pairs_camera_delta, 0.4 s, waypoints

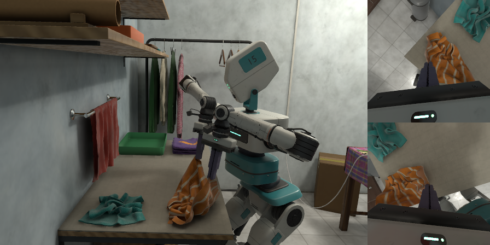R 72 162 1380, -17 98 12, 49 -2 87, 2. L 111 212 1149, -18 97 19, -78 -26 57, 2. Base. Camera 1349, 3 -98 -20

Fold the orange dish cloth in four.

R: position x=-35 y=-56 z=+21 rotation rx=+0.1 ry=-0.2 rz=+0.4 grip=+3 | L: position x=-11 y=-55 z=+16 rotation rx=+0.0 ry=-0.3 rz=+0.2 grip=-2 | base forward=-1 left=+0 turn_left=+0.0
